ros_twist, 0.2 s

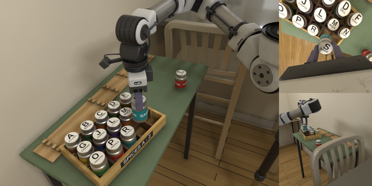R 572 177 171, 0 -1 -100, 59 -81 1, 43. Base. Camera 297 578 585, 44 -65 -62, -86 -51 -7

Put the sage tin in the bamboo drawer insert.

twist: {linear: {x: 0.000, y: 0.000, z: -0.067}, angular: {x: 0.00, y: 0.00, z: 0.00}}
gripper: {position: 0.034}
cmd_vel: {linear: {x: 0.000, y: 0.000}, angular: {z: 0.00}}
